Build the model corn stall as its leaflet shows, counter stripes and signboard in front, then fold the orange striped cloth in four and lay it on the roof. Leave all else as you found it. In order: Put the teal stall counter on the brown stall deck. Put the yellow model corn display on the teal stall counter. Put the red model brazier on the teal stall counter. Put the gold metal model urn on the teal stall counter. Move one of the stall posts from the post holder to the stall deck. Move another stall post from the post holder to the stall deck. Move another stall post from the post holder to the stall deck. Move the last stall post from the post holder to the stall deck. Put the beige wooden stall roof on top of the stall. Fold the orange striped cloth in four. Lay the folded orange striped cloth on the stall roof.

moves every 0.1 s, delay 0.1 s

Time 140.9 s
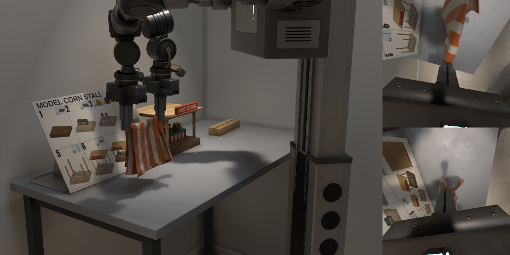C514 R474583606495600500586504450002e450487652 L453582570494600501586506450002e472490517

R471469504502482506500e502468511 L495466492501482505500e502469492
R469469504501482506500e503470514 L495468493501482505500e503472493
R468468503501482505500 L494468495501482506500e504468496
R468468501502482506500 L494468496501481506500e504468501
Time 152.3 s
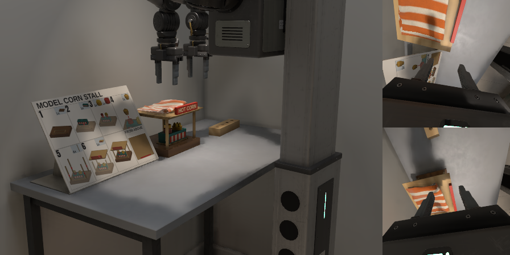C514 R507564707500600500583500444060e550468741 L478564665499600500583501445060e441468625

R501498500
hold
hold
hold
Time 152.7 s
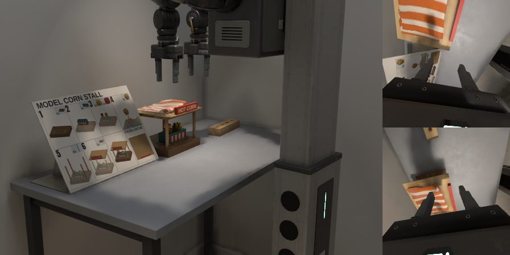C514 R508563708500600500583500444060e550467742 L479563665499600500583500445060e441467625

hold
hold
hold
hold
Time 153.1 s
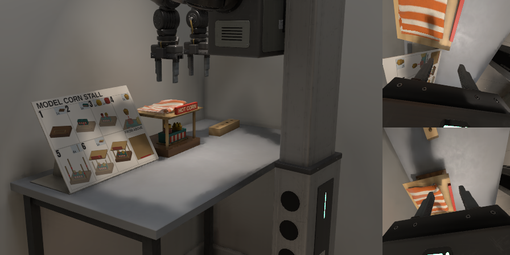C514 R508563708500600500583500444060e550467742 L479563665499600500583500445060e441467625

hold
hold
hold
hold
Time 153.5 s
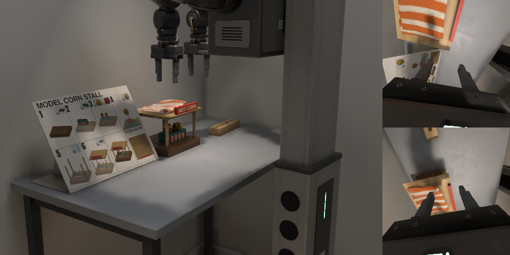C514 R508563708500600500583500444060e550467742 L479563665499600500583500445060e441467625

done
